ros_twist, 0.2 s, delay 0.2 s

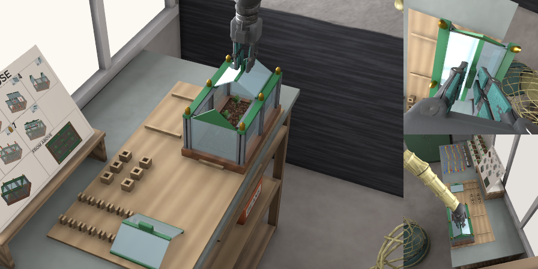R 538 -555 232, 0 0 -100, -90 44 0, 24. Camera 701 896 1188, -2 -76 -65, -100 3 -1

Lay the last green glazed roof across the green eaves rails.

twist: {linear: {x: 0.004, y: 0.001, z: 0.092}, angular: {x: 0.00, y: 0.00, z: 0.00}}
gripper: {position: 0.024}
